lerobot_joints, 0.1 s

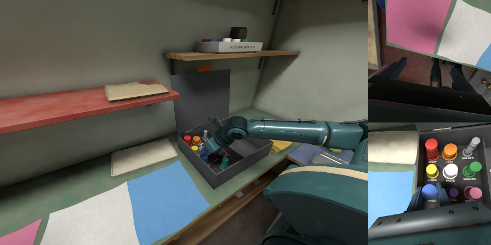R joints 77 92 -88 126 66 -50 -147, 430 -367 98, 56 10 -82, 17 -99 0, 34. L joints 110 70 -91 129 -73 100 -120, 330 269 210, 0 0 -100, 0 -100 0, 110. Torso joints 366. Base. Head -33 30. Camera 105 -49 497, 73 -47 -50, -55 -84 0
{"right_j1.pos": 76.8, "right_j2.pos": 92.1, "right_j3.pos": -87.6, "right_j4.pos": 126.2, "right_j5.pos": 66.0, "right_j6.pos": -50.3, "right_j7.pos": -147.5, "right_grip.pos": 31, "left_j1.pos": 110.2, "left_j2.pos": 70.4, "left_j3.pos": -90.8, "left_j4.pos": 128.9, "left_j5.pos": -73.2, "left_j6.pos": 99.7, "left_j7.pos": -120.1, "left_grip.pos": 100, "t1.pos": 366.2, "forward.pos": 0.0, "left.pos": 0.0, "turn_left.pos": 0.0, "pan.pos": -33.1, "tilt.pos": 30.0}

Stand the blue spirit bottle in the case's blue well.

{"right_j1.pos": 76.7, "right_j2.pos": 91.7, "right_j3.pos": -87.7, "right_j4.pos": 125.9, "right_j5.pos": 65.6, "right_j6.pos": -50.1, "right_j7.pos": -147.3, "right_grip.pos": 26, "left_j1.pos": 110.2, "left_j2.pos": 70.4, "left_j3.pos": -90.8, "left_j4.pos": 128.9, "left_j5.pos": -73.2, "left_j6.pos": 99.7, "left_j7.pos": -120.1, "left_grip.pos": 100, "t1.pos": 366.2, "forward.pos": 0.0, "left.pos": 0.0, "turn_left.pos": 0.0, "pan.pos": -33.0, "tilt.pos": 30.2}
